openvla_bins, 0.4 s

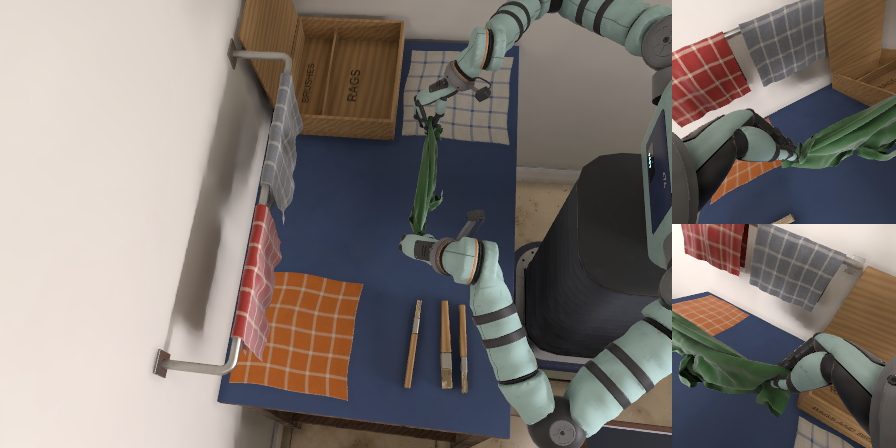R 194 -201 1307, 4 74 68, -99 -8 14, 0, tips 12 32 106, 19 41 105, 3 41 106. L 159 34 1212, 14 -5 99, 99 8 -14, 0, tips 13 -36 106, 19 -40 105, 7 -43 107. Base. Camera 1364, -9 -38 -92

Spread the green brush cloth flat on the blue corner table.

128 125 129 128 128 128 1 128 128 128 128 128 128 128 128 128 128 132 127 128 128 128 2 128 128 128 128 128 128 128 128 128 128 128 128
